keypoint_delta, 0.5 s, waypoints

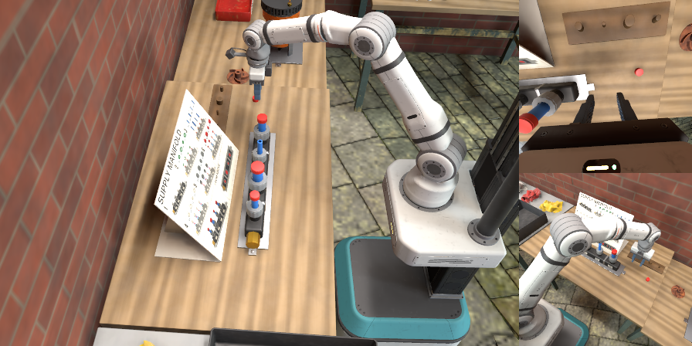R 3 1137 1264, 1 100 0, 7 0 100, 41. Base. Camera 1276, 1 78 63, 100 -1 0

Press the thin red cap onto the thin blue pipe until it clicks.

R494591601 B500500500
